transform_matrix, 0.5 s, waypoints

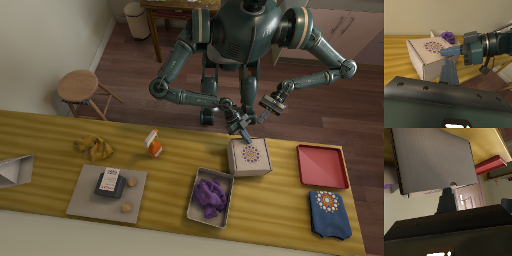R 484 12 131, 67 55 -50, -64 77 0, 0. L 398 68 168, 73 -63 -26, -65 -76 0, 0. Base. Camera 817 -256 979, -43 0 -90, 1 100 0
right matrix: -0.380 -0.641 0.666 0.484 -0.321 0.767 0.555 0.012 -0.867 -0.003 -0.498 0.131; gripper: 0.000
left matrix: 0.200 -0.648 0.735 0.398 -0.167 -0.761 -0.626 0.068 0.966 0.002 -0.260 0.168; gripper: 0.000
base: 0.000 0.000 0.000

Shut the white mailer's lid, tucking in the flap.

right matrix: -0.389 -0.635 0.667 0.485 -0.314 0.773 0.552 0.011 -0.866 0.006 -0.500 0.151; gripper: 0.003
left matrix: 0.210 -0.655 0.726 0.401 -0.179 -0.755 -0.630 0.068 0.961 0.003 -0.276 0.170; gripper: 0.004
